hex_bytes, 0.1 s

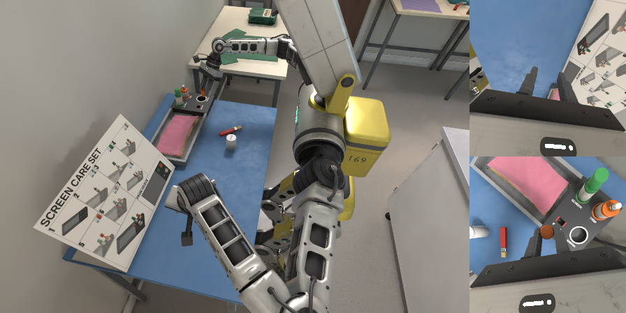R -138 709 975, -35 88 -31, -65 1 76, 24. L -126 630 322, -24 93 26, -93 -30 21, 40. Base. Camera 839, 0 77 64, 100 0 0

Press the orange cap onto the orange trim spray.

8408EB8217637FB928FF1800800800800800800A38800800800
